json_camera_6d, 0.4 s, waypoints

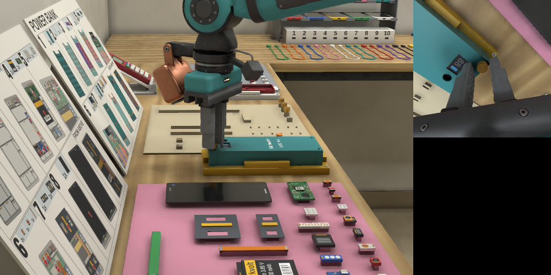R 12 3 1039, -1 95 31, -53 26 -80, 21. Camera 1208, 1 -95 -31
{"arm": {"position": [0.012, 0.003, 1.039], "rotation": [0.845, 0.173, -0.506, -0.534, 0.261, -0.804], "gripper": 0.021}}

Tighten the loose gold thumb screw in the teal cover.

{"arm": {"position": [0.011, 0.004, 1.038], "rotation": [0.871, -0.149, 0.468, 0.491, 0.275, -0.827], "gripper": 0.021}}
